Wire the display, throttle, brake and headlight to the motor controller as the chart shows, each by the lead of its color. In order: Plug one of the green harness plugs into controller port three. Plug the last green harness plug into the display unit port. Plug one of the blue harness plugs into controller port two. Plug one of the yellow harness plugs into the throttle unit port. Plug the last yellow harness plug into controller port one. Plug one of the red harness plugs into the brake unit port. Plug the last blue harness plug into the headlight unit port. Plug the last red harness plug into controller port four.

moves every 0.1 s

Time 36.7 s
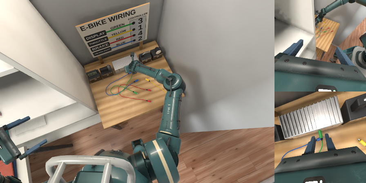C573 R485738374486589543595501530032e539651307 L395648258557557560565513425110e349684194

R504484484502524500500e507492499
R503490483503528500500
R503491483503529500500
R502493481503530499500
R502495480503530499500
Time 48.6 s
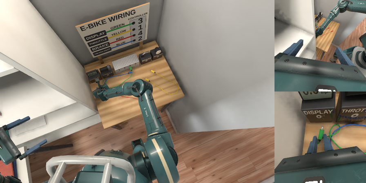C573 R424750341463577551581500559020e502661305 L395648258557557560565513425110e349684194

R500495503e505502501
R500497502e503501500
hold
hold
R500500500500500500497
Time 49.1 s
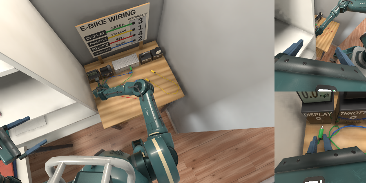C573 R424749341463577551581500559020e504661305 L395648258557557560565513425110e349684194

hold
R500499500500500500497
R500500500
R500500500500500500497
hold
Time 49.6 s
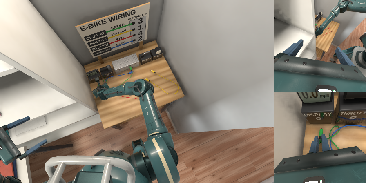C573 R424749341463577551581500559012e504661305 L395648258557557560565513425110e349684194

R500500500500500500497
hold
R500500500500500500497
hold
hold
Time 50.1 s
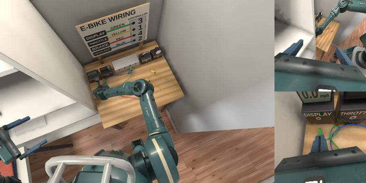C573 R424749341463577551581500559005e504661305 L395648258557557560565513425110e349684194

hold
hold
R500500500500500500514
hold
hold
hold
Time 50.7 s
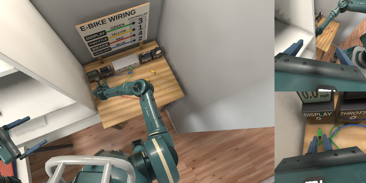C573 R424749341463577551581500559019e504661305 L395648258557557560565513425110e349684194

R499501503
R496503506500502500500
R494504509500503500500
R493504509500503500500
R496503507500502500500
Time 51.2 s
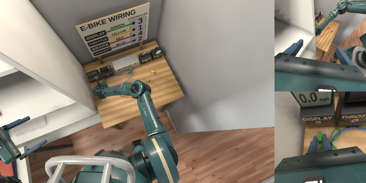C573 R422750345465577553583500556019e500663304 L395648258557557560565513425110e349684194

R498501502
R500500501500501500500
R500499500
hold
R500500500
R500502500
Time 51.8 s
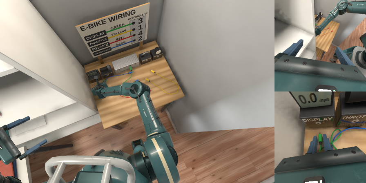C573 R422750346465577553583500555019e500663303 L395648258557557560565513425110e349684194

R500502499500500500497
hold
R500500500500500499497
hold
R499500500500500500497
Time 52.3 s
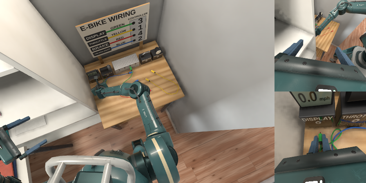C573 R422751345466578553583499555014e499664303 L395648258557557560565513425110e349684194

hold
R500500500500500500497
hold
R500501500
R500503500
R500505500
R500507500
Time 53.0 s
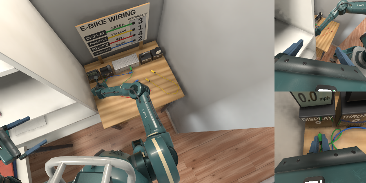C573 R422751345466577553583499555012e499664303 L395648257557557560565514425110e349684194

R500507500
hold
hold
hold
R500504500499500500494
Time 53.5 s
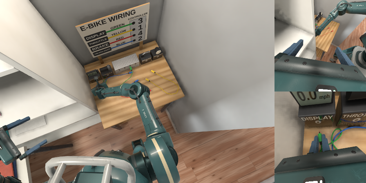C573 R422752345466577554583499555012e499665303 L395648257557557560565513425110e349684194

R500502500499500501494
R500496499499501503494
R501491498499502506500
R501489498498505512500
R501491499497506516500
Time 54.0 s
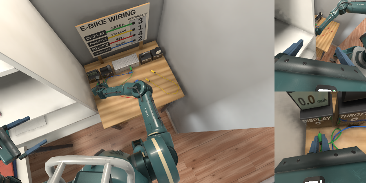C573 R422749345460575553585508552011e504665304 L395648258557557560565513425110e349684194

R500493500497507518500
R499493501498508518500
R499494500499508518500
R499494501499508517500
R498494503499508515500
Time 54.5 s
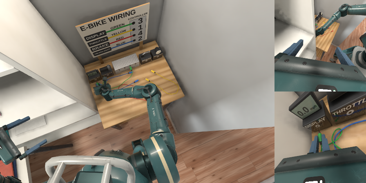C573 R422746344446562557584537540011e515674303 L395648258557557560565513425110e349684194

R497494504499507513500
R498496503500504508500
R500499501
hold
hold
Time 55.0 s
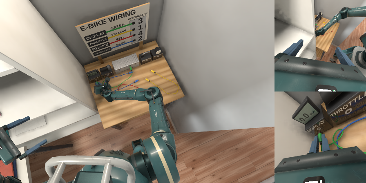C573 R421744345442555560581548534011e518679301 L395648258557557560565513425110e349684194

hold
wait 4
R498500502
R497500504
R497501505
R497501506
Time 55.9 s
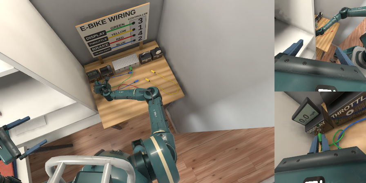C573 R420745347442555560581547534011e517679301 L395648258557557560565513425110e349684194

R497500505
R498499505
R498500505
R498500506
R497500506
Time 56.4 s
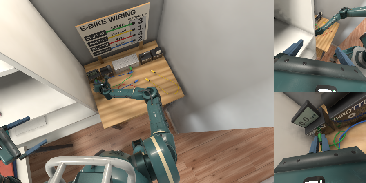C573 R419744349442556560581547534011e515679301 L395648257557557560565514425110e349684194

R497500507
R496500508
R495500510
R495500510
R500501501500500500500
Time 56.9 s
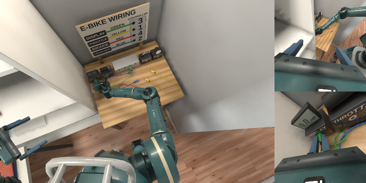C573 R419744351443556560581547534011e514678301 L395648257557557560565514425110e349684194

hold
hold
R499500501
hold
hold
R499500500
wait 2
R500500499
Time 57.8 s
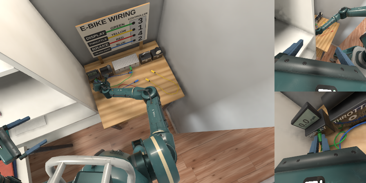C573 R419744351443556560581547534011e514678301 L395648258557557560565513425110e349684194

R500500498501500500514
R500500498501500500513
R501500499500500500500
hold
R501498499
